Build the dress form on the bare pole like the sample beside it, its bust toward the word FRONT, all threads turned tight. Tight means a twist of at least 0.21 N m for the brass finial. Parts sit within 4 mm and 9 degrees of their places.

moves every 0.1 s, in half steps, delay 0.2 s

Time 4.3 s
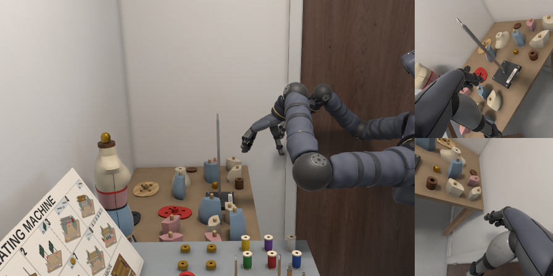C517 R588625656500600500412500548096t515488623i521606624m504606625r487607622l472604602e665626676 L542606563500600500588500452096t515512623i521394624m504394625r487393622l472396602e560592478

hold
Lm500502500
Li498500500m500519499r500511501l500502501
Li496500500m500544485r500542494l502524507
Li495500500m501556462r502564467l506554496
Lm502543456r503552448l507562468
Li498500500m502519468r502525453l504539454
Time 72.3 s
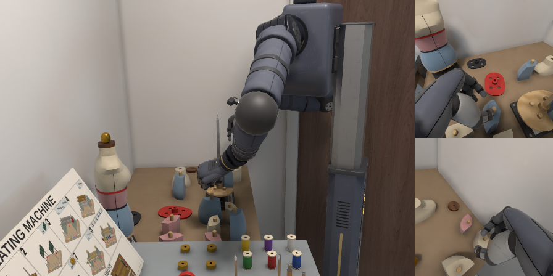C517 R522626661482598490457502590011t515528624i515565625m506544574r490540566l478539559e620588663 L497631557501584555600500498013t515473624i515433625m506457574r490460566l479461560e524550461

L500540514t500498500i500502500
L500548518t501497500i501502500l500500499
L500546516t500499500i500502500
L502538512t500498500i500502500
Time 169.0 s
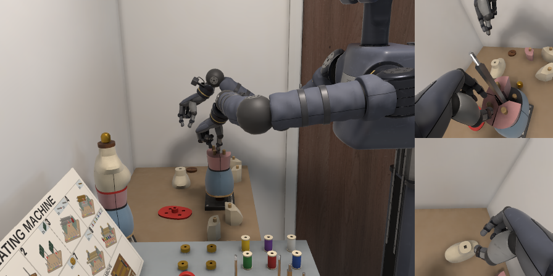C517 R475603646485597479420500560010t515529624i515565626m506543574r490540566l478539560e568602633 L502610590512598517574503432010t514471624i515434626m506456574r490460566l479461560e526557485

R500500500
hold
hold
R502500500500502500500 L500496498
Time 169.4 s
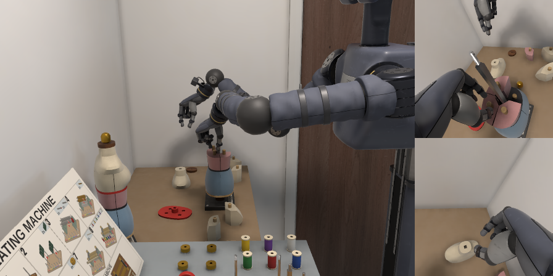C517 R475603646485597479420500560010t515529624i515565626m506543574r490540566l478539560e566603629 L502610590512598517574503432010t514471624i515434626m506456574r490460566l479461560e526557485

R507506505502512500500 L499480490
R513512510502522502500 L499466476500498500500
R519518512502530502500 L504468450500498498500
R522520515502536502500 L510478423500496498500
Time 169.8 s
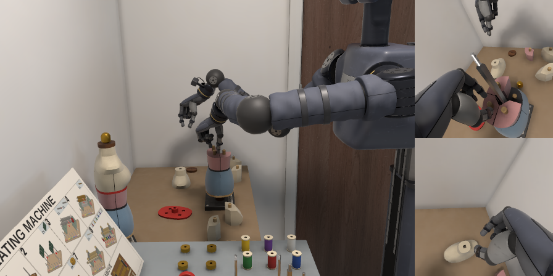C517 R476605647483597481424500564010t515529624i515565626m506543574r490540566l478539560e568605628 L502607588512598517574503433010t514471624i515434626m506456574r490460566l479461560e526555482

R522522517504538501500 L514488407500496498500e506490410
R522522517504538501500 L517496403501496496500e512492407
R522522517504538501500 L516502405501496496500e518494406
R522522517504538501500 L518504406501496496500
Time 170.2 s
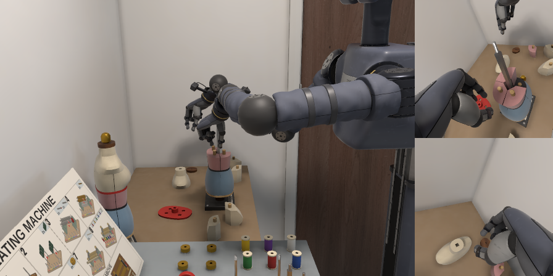C517 R480609651478597488444497582010t515529624i515565626m506543574r490540566l478539560e571609625 L504603571512598518576503435010t514471624i515435626m506456574r490460566l479461560e527553463

R520522517504538501500 L517500403501496496500
R520522517504538499500 L517500403501496496500
R522522517504538499500 L516502407501496496500
R522522517504538499500 L515502415500496498500e544492423
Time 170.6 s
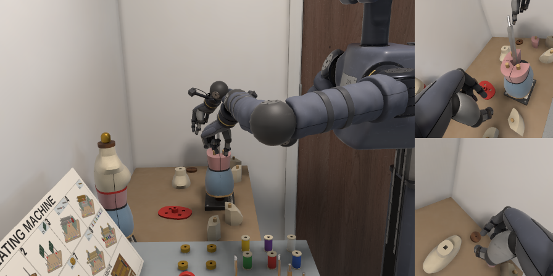C517 R485614656475597497470495595010t515529624i515565626m506543574r490540566l478539560e572612621 L507603550514597520578502438010t514471624i515435626m506456574r490460566l479461560e534553443

R522522519504538499500 L513500429500498498500
R520522519504536499500 L511500443500498498500
R520524517502536498500 L507502459
R518522518502538498500 L504500472498498498500
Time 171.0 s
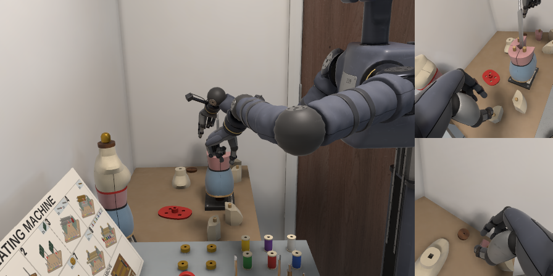C517 R490619660476597507498492600010t515529624i515565626m506543574r490540566l478539560e572612617 L511603533515597521580501440010t514471624i515435626m506456574r490460566l479461560e543552428

R518522518504538499500 L502500486
R520522519504538499500 L501500496
R520520519502538498500
R520522519502538498500
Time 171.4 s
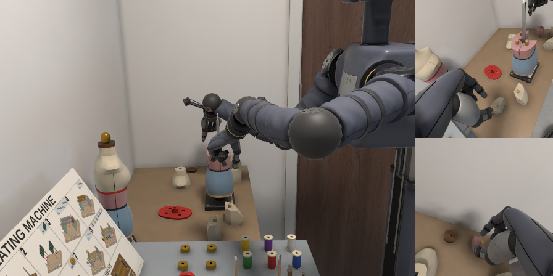C517 R494624664480597516526489596010t515529624i515565626m506543574r490540566l478539560e569612614 L512603527515597521580500441010t514471624i515434626m506456574r490460566l479461560e546551425

R520522517502538496500e480492499
R518522516502538496500e473490492
R518524518502538496500e468486482
R516526516502536496500e470480486
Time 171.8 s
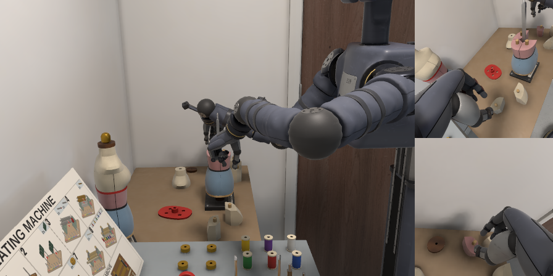C517 R499629669488597523553487584010t515529624i515565626m506543574r490540566l478539560e564610613 L512603527515597520580500441010t514471624i515434626m506456574r490460566l479461560e546552425

R512526516502536498500
R510528515500538498500
R507528511501534496500
R503524506501528496500
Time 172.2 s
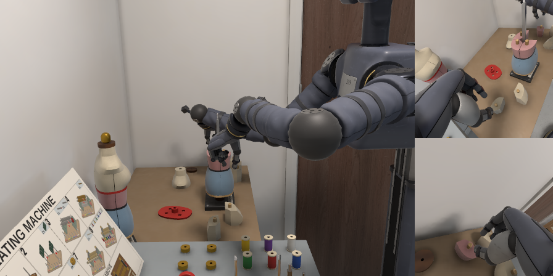C517 R502635672497596526574485566010t515529624i515565626m506543574r490540566l478539560e557604611 L512603527515597520580500441010t514471624i515434626m506456574r490460566l479461560e546552425

R501514504500516498500
hold
hold
hold
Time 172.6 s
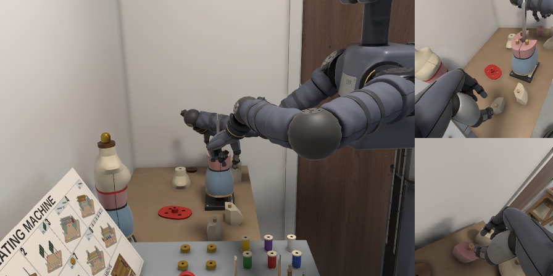C517 R503639674503596526584483552010t515529624i515565626m506543574r490540566l478539560e553599613 L512603527515597520580500441010t514471624i515434626m506456574r490460566l479461560e546552425

R502520502
R503542506
R503552510
R501548510
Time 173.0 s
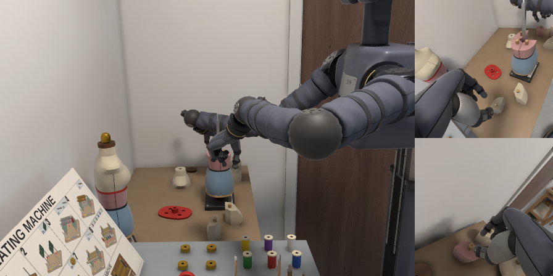C517 R503642674503596526584483552010t515529624i515565626m506543574r490540566l478539560e553600613 L512603527515597520580500441010t514471624i515434626m506456574r490460566l479461560e546552425

R501536506
R501524504
hold
R500502500
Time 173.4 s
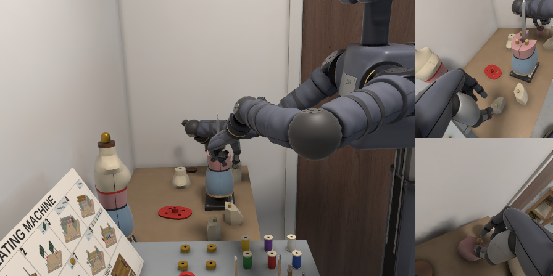C517 R504651676503596526584483552010t515529624i515565626m506543574r490540566l478539560e552598614 L512603528515597520580500441010t514471624i515434626m506456574r490460566l479461560e546552425

Rt500503500i500495500
R500502500t499504500i500494500
Ri500494499
Rt500504500i501493500
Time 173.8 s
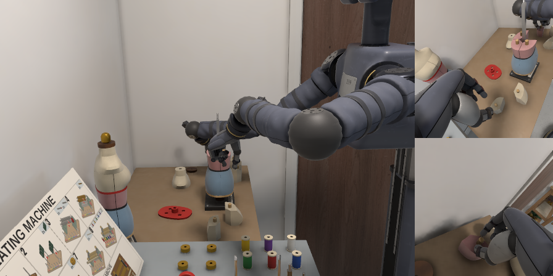C517 R504652676503596526584483552008t515531624i515563626m506543574r490540566l478539560e552598614 L512603527515597520580500441010t514471624i515434626m506456574r490460566l479461560e546552425

Rt500504500i501496500
Ri500500499
Rt500502499i500495498
Rt500506498i501491497m500500498r500500498l501500498
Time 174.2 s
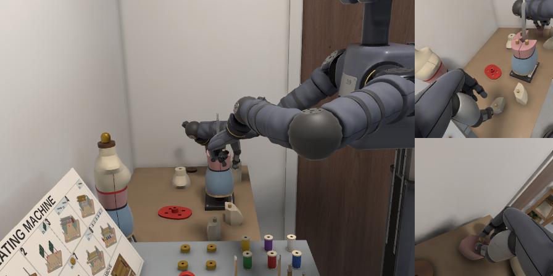C517 R504652676503596526584483552002t515534624i516558626m506543574r490540566l478539560e552598615 L512603527515597520580500441010t514471624i515434626m506456574r490460566l479461560e546552425

Rt501507497i502488497m500500497r500500497
Rt501508498i502490497m500500497l501500497
Rm500500497r500500497l501500497
Rm500500497r500500497
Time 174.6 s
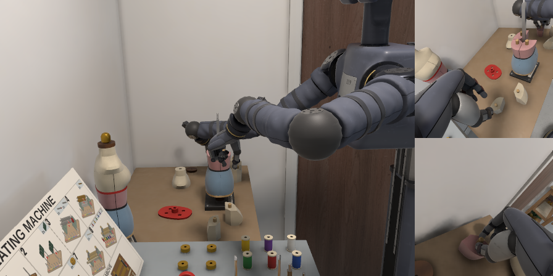C517 R504652676503596526584483552001t515534624i516557625m506543572r490540564l479539558e552598615 L512603527515597520580500441010t514471624i515434626m506456574r490460566l479461560e546552425

Rm500500497r500500497l501500497
R500496500
R500476498m500500497r500500497l500500498
R501454494500498500500
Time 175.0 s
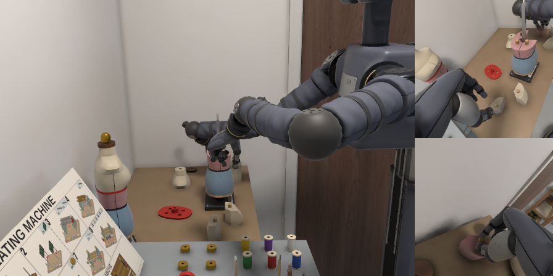C517 R504652676503596526584483552001t515534624i517556625m506544568r490540560l480539554e552598614 L512603527515597520580500441010t514471624i515434626m506456574r490460566l479461560e546552425

R503454490500488500500t501509497m500500497r500501497l500501498
R506466487500478500500
R506472483502470500500i501492497m500500497
R507476479502464500500
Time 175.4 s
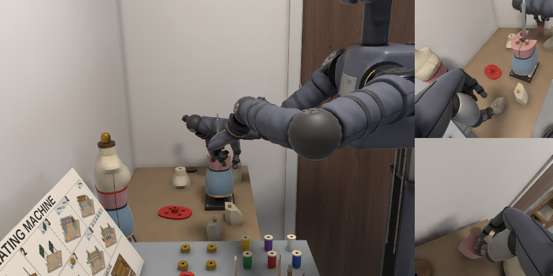C517 R504643674500596526579483559001t515534624i517556625m506544565r491540558l479540552e557604612 L512603527516597520580500441010t514471624i515434626m506456574r490460566l479461560e546552425

R507480477500462500500m500501498r499501499l500501499
R507480475500462500500
R507482475500462500500
R510484473500462500500i501493498r500502499l500501500
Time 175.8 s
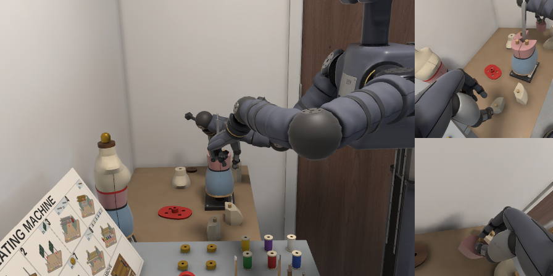C517 R505638669493596526559483579002t515534624i517556625m506545563r490541557l479541551e568613609 L512603527516597520580500441010t514471624i515434626m506456574r490460566l479461560e546552425

R510484473500462500500
R508484473500462500500
R507484475500462500500e549518510
R507484475500462500500
